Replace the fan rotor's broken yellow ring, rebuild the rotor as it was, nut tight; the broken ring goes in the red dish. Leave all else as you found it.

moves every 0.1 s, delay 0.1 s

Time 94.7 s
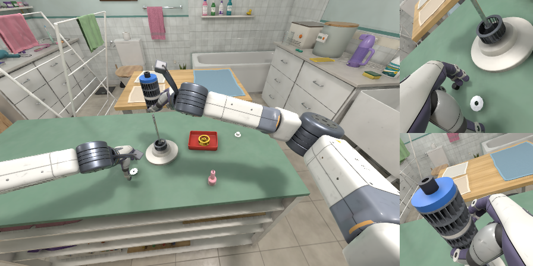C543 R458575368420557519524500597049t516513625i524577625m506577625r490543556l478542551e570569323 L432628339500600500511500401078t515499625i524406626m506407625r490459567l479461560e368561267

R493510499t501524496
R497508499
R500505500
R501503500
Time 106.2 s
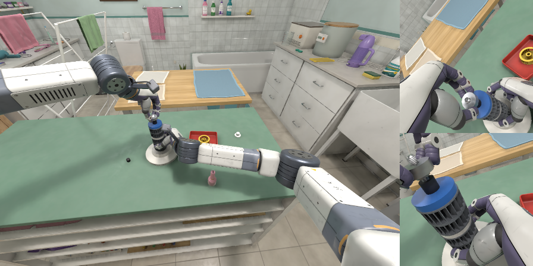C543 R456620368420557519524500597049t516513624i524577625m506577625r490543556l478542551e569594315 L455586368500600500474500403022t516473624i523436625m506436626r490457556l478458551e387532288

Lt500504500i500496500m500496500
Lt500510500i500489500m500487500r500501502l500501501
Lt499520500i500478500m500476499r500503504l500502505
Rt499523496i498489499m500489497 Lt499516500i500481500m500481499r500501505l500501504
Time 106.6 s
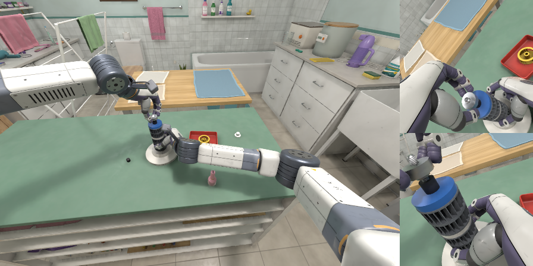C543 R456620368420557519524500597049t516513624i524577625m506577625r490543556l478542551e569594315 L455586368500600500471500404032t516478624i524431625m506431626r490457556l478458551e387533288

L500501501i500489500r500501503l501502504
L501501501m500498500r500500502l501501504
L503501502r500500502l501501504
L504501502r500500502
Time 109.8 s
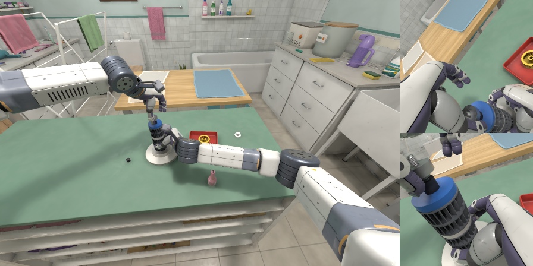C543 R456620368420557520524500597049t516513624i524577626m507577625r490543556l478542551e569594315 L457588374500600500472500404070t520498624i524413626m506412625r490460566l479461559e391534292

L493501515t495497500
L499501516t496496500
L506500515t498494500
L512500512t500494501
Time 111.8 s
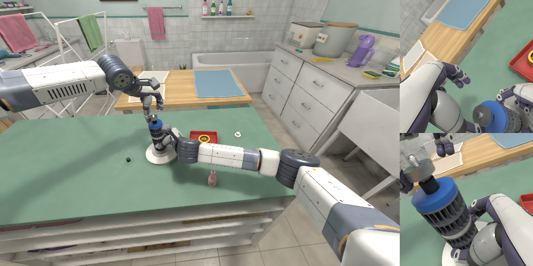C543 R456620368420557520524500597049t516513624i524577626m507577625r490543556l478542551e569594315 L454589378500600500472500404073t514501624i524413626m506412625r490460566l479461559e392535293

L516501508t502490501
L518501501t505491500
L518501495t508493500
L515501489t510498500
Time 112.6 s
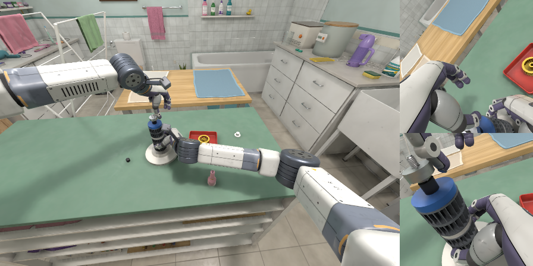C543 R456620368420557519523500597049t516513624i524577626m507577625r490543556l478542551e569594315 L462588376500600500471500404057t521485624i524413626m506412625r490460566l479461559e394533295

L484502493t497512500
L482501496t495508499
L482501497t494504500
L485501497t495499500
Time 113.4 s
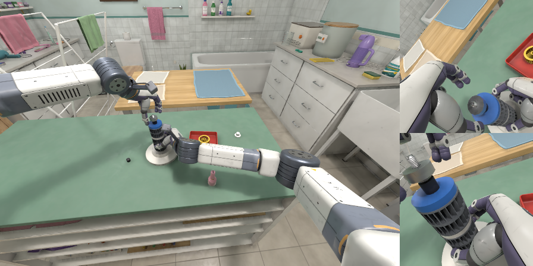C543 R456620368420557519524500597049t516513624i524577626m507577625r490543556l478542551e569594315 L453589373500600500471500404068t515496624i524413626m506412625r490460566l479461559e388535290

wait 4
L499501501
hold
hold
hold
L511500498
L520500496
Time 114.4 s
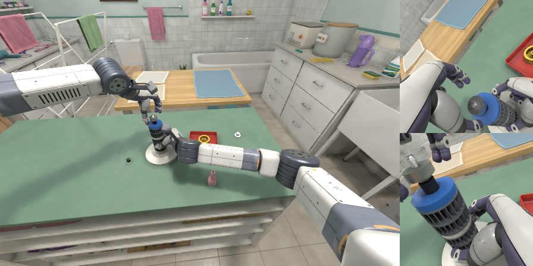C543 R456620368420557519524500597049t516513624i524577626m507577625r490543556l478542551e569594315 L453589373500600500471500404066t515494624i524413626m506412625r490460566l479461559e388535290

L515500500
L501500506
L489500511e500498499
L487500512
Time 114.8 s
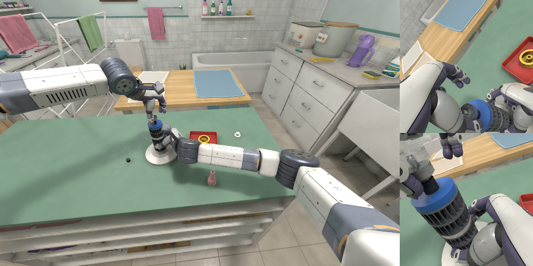C543 R456620368420557519524500597049t516513624i524577626m507577625r490543556l478542551e569594315 L457589373500600500472500404067t515495624i524413626m506412625r490460566l479461559e390534292

L490500515
L496500516t498495501
L502500517t498493501
L508500515t499491501
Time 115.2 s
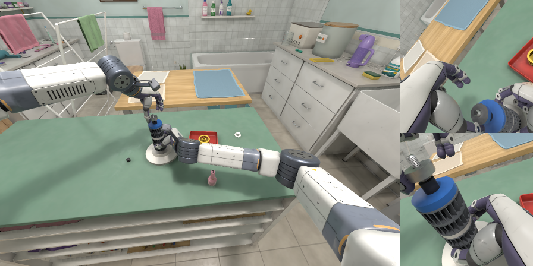C543 R456620368420557520524500597049t516513624i524577626m507577625r490543556l478542551e569594315 L454589377500600500472500404071t515499624i524413626m506412625r490460566l479461559e391534293

L514500511t502491501
L517501505t504492500
Ri500490498m499489497 L518501498t506494500
L517501492t509498500
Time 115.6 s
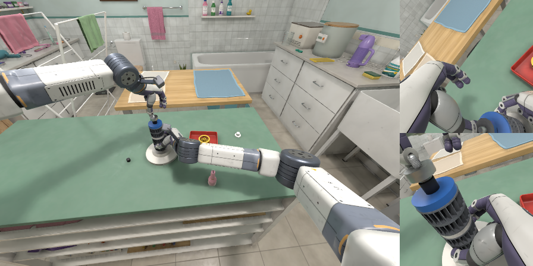C543 R456620368420557520524500597049t516513624i524577626m507577625r490543556l478542551e569594315 L457589381500600500471500404063t508491624i524413626m506412625r490460566l479461559e395535296

L513501486t510503501
L507502483t510508501
L497502482t507512501
L490502485t502513500
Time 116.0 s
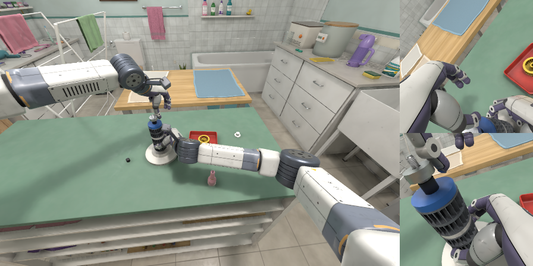C543 R456620368420557519523500597049t516513624i524576625m506577625r490543556l478542551e569594315 L462589378500600500471500404055t518483624i524413626m506412625r490460566l479461559e395534296

L485501490t498512499
L484501496t495509499e489499491
L485500503t494505499e493499494
L486501508t494501500
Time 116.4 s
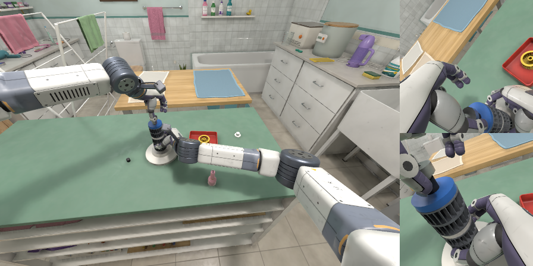C543 R456620368420557519524500597049t516513624i524577625m506577625r490543556l478542551e569594315 L458589374500600500472500404070t521498624i524413626m506412625r490460566l479461559e391534292

L491501513t495499500
L495501516t495496500
L503500516t498495500
L508500514t500493501
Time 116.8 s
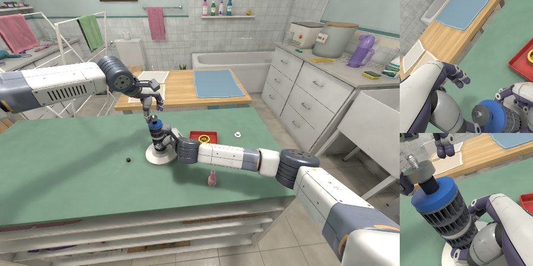C543 R456620368420557519524500597049t516513624i524577625m506577625r490543556l478542551e569594315 L454590378500600500472500404072t514500624i524413626m506412625r490460566l479461559e391535293

L514501509t502494501
L517501504t504494501
L518501498t506494501
L517501492t510497501
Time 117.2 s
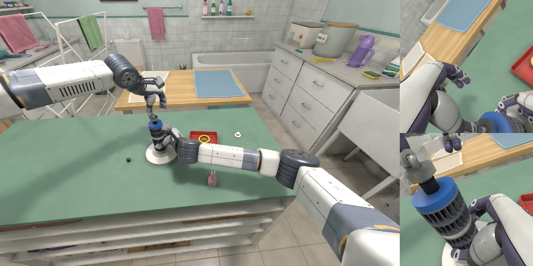C543 R457620368420557519524500597049t516513624i524577625m506577625r490543556l478542551e570594315 L457589382500600500471500404066t507494624i524413626m506412625r490460566l479461559e395535296

L513501486t512501501
L507502482t512507500e496493495
L498503481t509512500
L491502484t503513500
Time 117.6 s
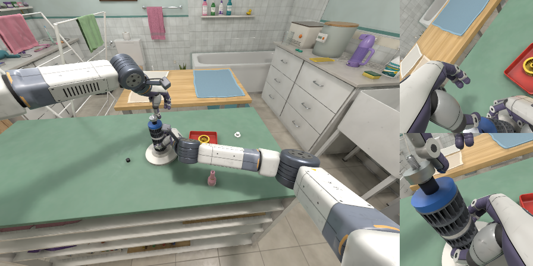C543 R456620368420557519523500597049t516513624i524576625m506577625r490543556l478542551e569594314 L462589378500600500471500404055t518483625i524413626m506412625r490460566l479461559e395534296

L485502490t499512500
L483501496t496508499
L484501503t495504499
L486501508t494501499
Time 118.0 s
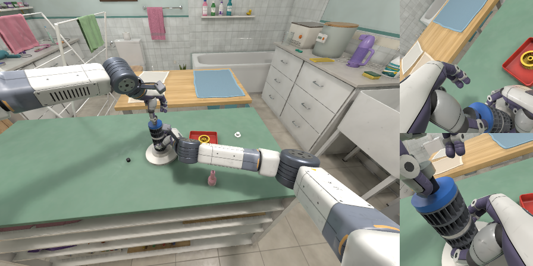C543 R456620368420557519524500597049t516513624i525577625m506577625r490543556l478542551e569594315 L458589374500600500472500404070t522498624i524413626m506412625r490460566l479461559e391534292

L488501514t495499500
L491500518t495496500
L499500521t497496501
L508500521t499496501
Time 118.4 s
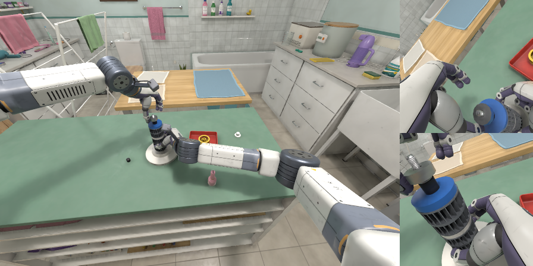C543 R456620368420557519524500597049t516513624i525577625m506577625r490543556l478542551e569594315 L453590378500600500472500404071t515499624i524413626m506412625r490460566l479461559e391535293

L517501515t501497501
L523500507t501498500e517496511
L524500496e512493506
L522500488e506491501
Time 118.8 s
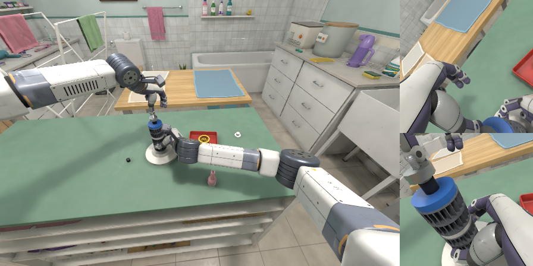C543 R456620368420557519524500597049t516513624i525577625m506577625r490543556l478542551e569594315 L459590384500600500471500404066t514494625i524413626m506412625r490460566l479461559e398535298

L514501480
L506500476
L495500476
L487500479
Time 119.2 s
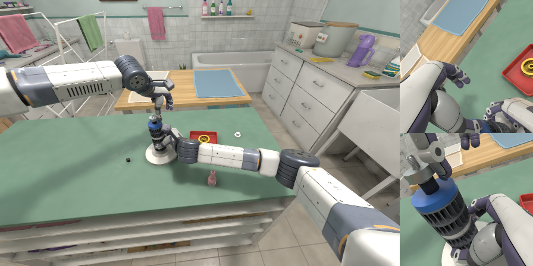C543 R456620368420557519524500597049t516513624i525577625m506577625r490543556l478542551e569594315 L464589376500600500471500404066t515494624i524413626m506412625r490460566l479461559e395533295

L479501486
L476500494
L478500501
L483500505
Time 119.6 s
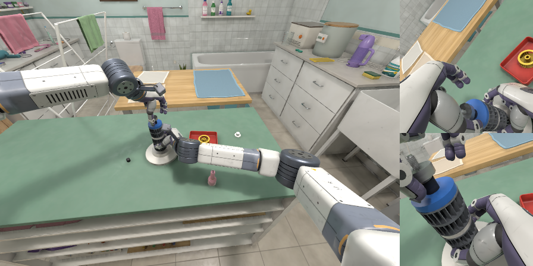C543 R456620368420557519524500597049t516513624i525577625m506577625r490543556l478542551e569594315 L458589371500600500472500404066t515494624i524413626m506412625r490460566l479461559e390533291

L492499501
L499497494
L504495488
L504495488e497494495
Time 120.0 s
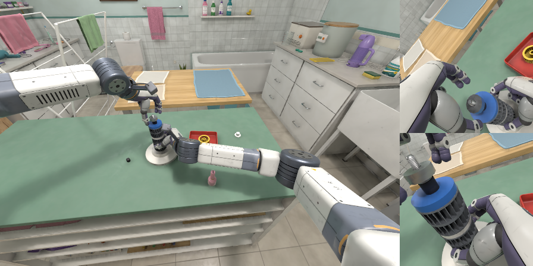C543 R456620368420557519524500597049t516513624i525577625m506577625r490543556l478542551e569594315 L454589371500600500471500404066t515494624i524413626m506412625r490460566l479461559e388534289

L503497492e499494497
hold
Rt501523496i498489498
hold
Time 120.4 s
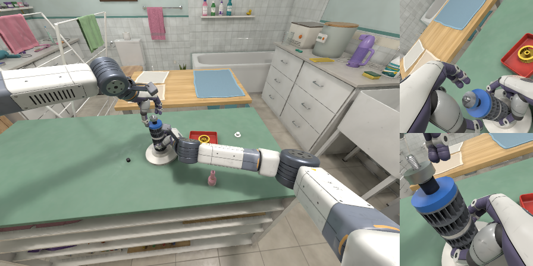C543 R456620368420557519524500597049t516513624i525577625m506577625r490543556l478542551e569594315 L455588368500600500471500404066t515494624i524413626m506412625r490460566l479461559e387532288

L500500501
L504502504
L512506511
L513507515
L504505515
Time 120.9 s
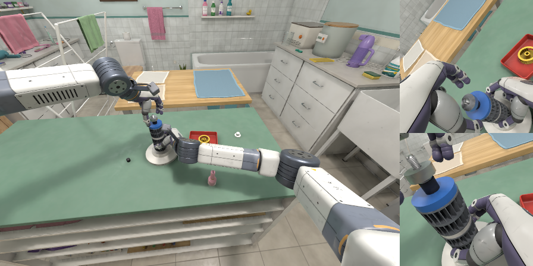C543 R456620368420557520524500597049t516513624i524577625m506577625r490543556l478542551e569594315 L457589370500600500471500404066t515494624i524413626m506412625r490460566l479461559e390533291

L493501513
L486500511
L487500513t499498500
L492501516t498495500
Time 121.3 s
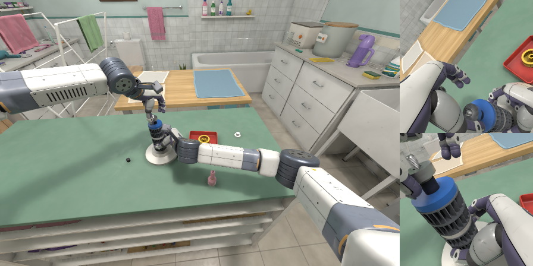C543 R456620368420557520524500597049t516513624i524577625m506577625r490543556l478542551e569594315 L455589375500600500471500404070t517498624i524413626m506412625r490460566l479461559e390534292

L499501517t497494500
L506500516t498492501
Rt499523496m500490498 L512500514t501492501e515496510
L517500512t503492501e517498512
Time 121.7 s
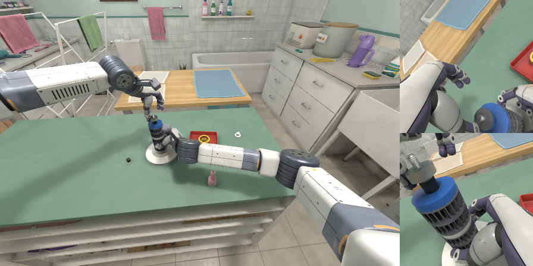C543 R456620368420557520524500597049t516513624i524577625m506577625r490543556l478542551e569594315 L455590380500600500471500404069t510497624i524413626m506412625r490460566l479461559e394535295

L521500506t506493501e515497510
L524500498t508496501e512496507
L521501488t508500500
L512501479t503503500
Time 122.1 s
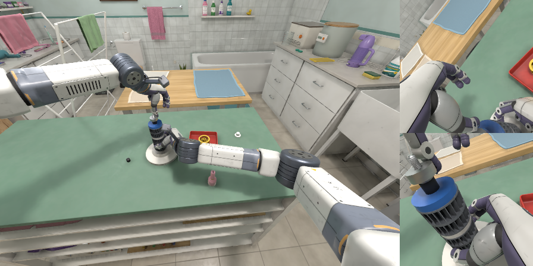C543 R456620368420557519524500597049t516513624i524577625m506577625r490543556l478542551e569594314 L461590382500600500471500404060t514488625i524413626m506412625r490460566l479461559e398534297

L501500476t499504500
L491500477t498504500
L483500482
L477500490
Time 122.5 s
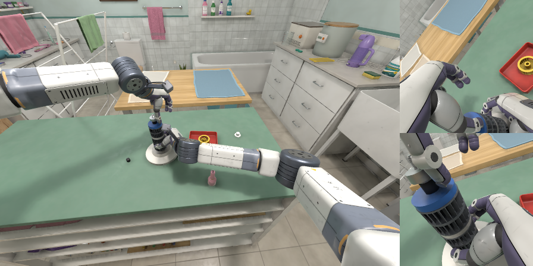C543 R456620368420557519524500597049t516513624i524577625m507577625r490543556l478542551e569594315 L463589374500600501471500404064t516492625i524413626m506412625r490460566l479461559e395532295

L477500498
L480500504
L488500503
L496498497
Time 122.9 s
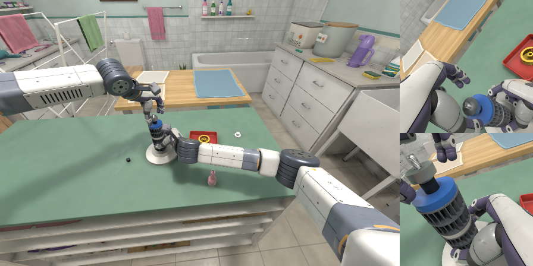C543 R456620368420557519524500597049t516513624i524577625m507577625r490543556l478542551e569594315 L455589372500600500471500404065t515493625i524413626m506412625r490460566l479461559e389534290

L502496491e498494496
L504495488e498492495
L504496490
hold
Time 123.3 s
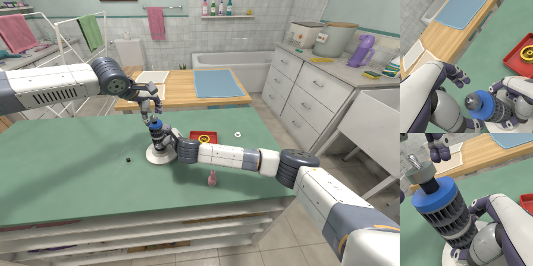C543 R456620368420557519524500597049t516513624i524577625m507577625r490543556l478542551e569594315 L454588369500600500471500404065t515493625i524413626m506412625r490460566l479461559e387532288

hold
hold
L500500501500486500500t500496500i500504500m500505500
L500500501500471500500
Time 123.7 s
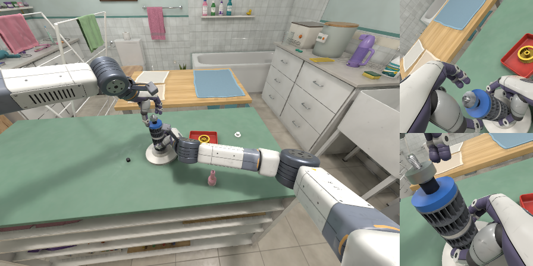C543 R456620368420557519524500597049t516513624i524577625m507577625r490543556l478542551e569594315 L455587368500600500471500404065t515493625i524413626m506412625r490460566l479461559e387532288

L501500500500461500500i500504500m500505500
L501500500500462500500t500497500i500504500m500505500e523485513
L500500501500474500500t500497500i500505500m500505500
Lt500497500m500505500
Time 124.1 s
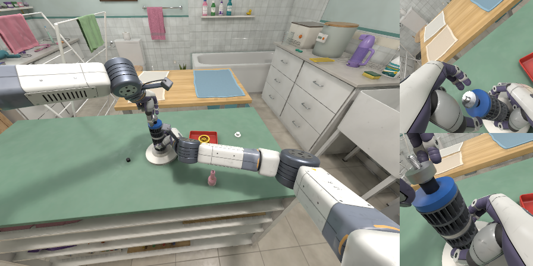C543 R456620368420557519524500597049t516513624i524577625m507577625r490543556l478542551e569594315 L455587368500600500518500402055t515489625i524419626m506419625r490460566l479461559e395526292

L499501501t500496500i500505500m500505500
Lt499496500i500505500m500505500
Lt499496500i500506500m500505500
Lt500496500i500506500m500505500
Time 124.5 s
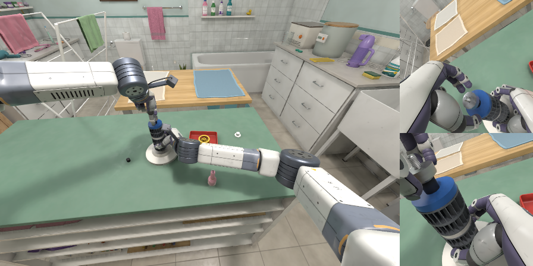C543 R456620368420557519524500597049t516513624i524577625m507577625r490543556l478542551e569594315 L455587368500600500523500403044t515484625i524425626m506425625r490460566l479461559e395526293

Lt500495500i500506500m500505500
Lt500495500i500506500m500505500
Lt500495500i500506500m500505500
Lt500494500i500506500m500505500
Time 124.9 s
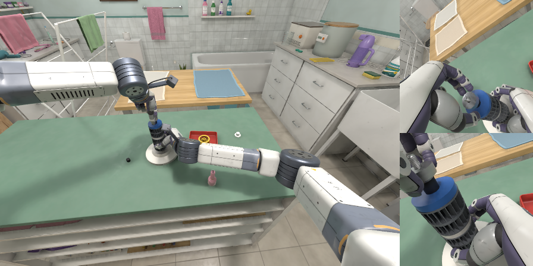C543 R456620368420557519524500597049t516513624i524577625m507577625r490543556l478542551e569594315 L455587368500600500523500403033t515480625i524431626m506431625r490460566l479461559e395526293

Lt500494500i500506500m500505500
Lt500494500i500501500m500505500
Lt500499500i500500499m500503500
L500501500500503500500t501488497i499509498m500505498r500500499l500500499
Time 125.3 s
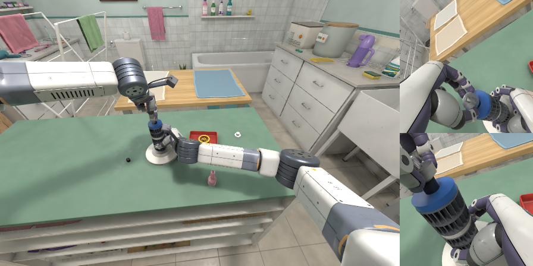C543 R456620368420557519524500597049t516513624i524577625m507577625r490543556l478542551e569594315 L455587368500600500523500403024t515475625i524435626m506436626r490460566l479461559e395526293

L500501500500518500500t502478493i498514496m500509495r500500497l501500497
L500501500500535500500t502477492i498515496m500510495
L500500500500546500500t502477492i498515495m500511495r500500497l501499497
L500500500500548500500t502476492i497516495m500512495r500500497l501499497e480518489
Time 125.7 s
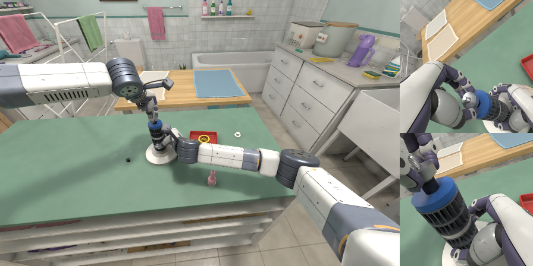C543 R456620368420557519524500597049t516513624i524577625m507577625r490543556l478542551e569594315 L455588368500600500494500400020t516472624i525436626m506437625r490460563l479461557e389531289

L500500501500548500500t502472490i496518494m499514494
L500500500500547500500t502469488i496519493m499515493r500500497l500500498
L500500500500547499500r500500497l500500498e497536507
L499500500500548500500m500514494l500500498e505542514
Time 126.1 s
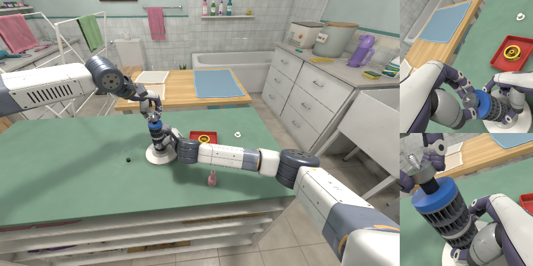C543 R456620368420557519524500597049t516513624i524577625m507577625r490543556l478542551e569594315 L455588368499600500443500418020t516472624i524436626m505438625r490460560l479460554e385536288

L499500501500549500500t502471489r500499498l500499498
L500500500500536500500t501474490i497517494m500512495
L500500500500518499500t501472490i497518494m500513495
L499500500500505500500t501469488i496519493m500514494r499499499l500499499
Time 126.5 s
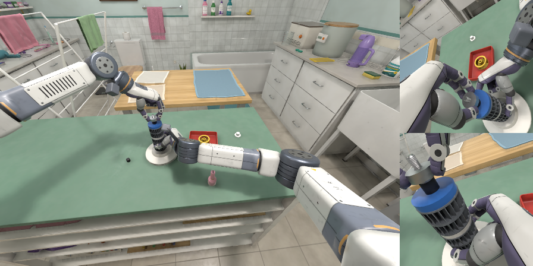C543 R456620368420557519524500597049t516513624i524576625m507577625r490543556l478542551e569594315 L455588368500600500407500463020t516472624i525437626m505438625r491459557l479460552e389549293

Li496519493
Lr499499499
Lt500481494i498512496m500509496r500499500
Lt500497499i500502499m500502499r501500500
Lt500502500i500498500m500498500
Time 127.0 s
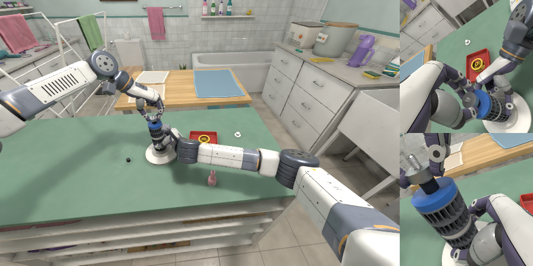C543 R456620368420557520524500597049t516513624i524577625m507577625r490543556l478542551e569594315 L455588368500600500406500467021t516472624i524436626m505437625r490458556l478459551e389550294

L500500500t500504500i500496500m500496500
Lt500507500i500492500m500492500r500501502l500501501
L500500500t499508500i499490499m501489500r500502503l500501504
Lt499504500i499494499m501492500r499501505l500501503
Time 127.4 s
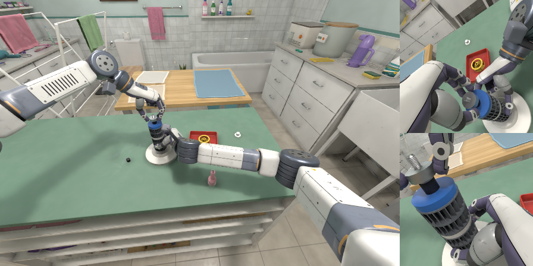C543 R456620368420557520524500597049t516513624i524577625m507577625r490543556l478542551e569594315 L455588368500600500406500467032t516478624i524430626m505431625r491459557l478459551e390549294

Rt498523496i500490499m499489497 Li499498500m501497500l501501505
L500500501500494500500i500501500r500500503l500500503
L500501501500477500500m500501500r500500502l500500503
L500501500500462500500r500500502l500500502
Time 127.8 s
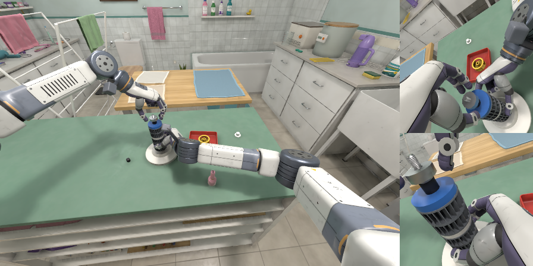C543 R456620368420557519524500597049t516513624i525577625m506577625r490543556l478542551e569594315 L455588368500600500407500462039t515480624i524426626m506426625r490460562l478460556e389549294

L499500499500454500500r500500502e486478484
L500499500500452500500r500500502l500500501
L501500500500452500500r500500502l500500501
L501500501501452500500e506488503
